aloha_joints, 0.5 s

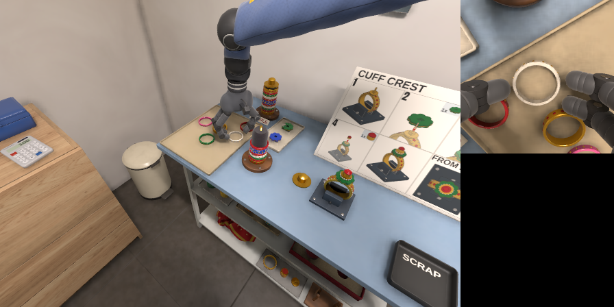R joints 115 1 -115 93 -64 24 57, 725 173 31, -1 0 -100, -57 82 1, 57, tips 0 -40 165, 15 39 166, -15 39 167. Torso joints 513. Camera 134 21 532, 68 20 -71, 28 -96 0
[2.001, 0.024, -2.010, 1.624, -1.118, 0.412, 0.987, 0.37, 0.000, -0.040, 0.165, 0.015, 0.039, 0.166, -0.015, 0.039, 0.167, 0.513]

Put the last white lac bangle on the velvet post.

[1.977, 0.023, -2.019, 1.626, -1.108, 0.384, 0.991, 0.33, 0.000, -0.036, 0.160, 0.015, 0.034, 0.160, -0.015, 0.034, 0.160, 0.513]
